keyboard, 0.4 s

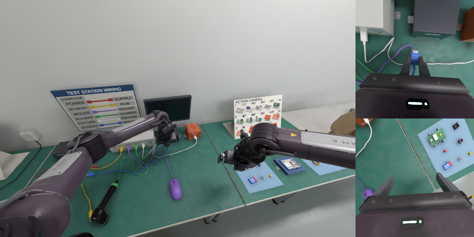R 261 531 307, 8 94 34, 98 0 -22, 110. L -74 618 494, -6 94 33, 98 0 19, 19. Base. Camera 710, 0 63 77, 100 0 0

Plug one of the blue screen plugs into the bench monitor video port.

R> d1 L> d38 f36 w31 q1 x19
